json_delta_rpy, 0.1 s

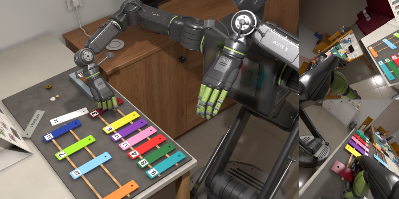R 333 -423 851, -1 -1 -100, 18 98 -1, 25, tips 16 19 106, 16 75 107, 6 44 74, -10 41 66, -21 39 59. L 365 92 1191, 0 0 -100, -100 0 0, 96, tips 15 12 123, 21 -106 124, 4 -106 125, -13 -107 122, -28 -104 102. Base. Camera 1088 570 1945, -53 -54 -65, -67 74 -6

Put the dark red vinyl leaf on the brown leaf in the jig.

{"right": {"position": {"x": 0.1, "y": 0.0, "z": -0.5}, "rotation": {"roll": 0.1, "pitch": 0.1, "yaw": 0.5}, "grip": 0.22, "index": {"index_x": 1.1, "index_y": -3.5, "index_z": 0.1}}}
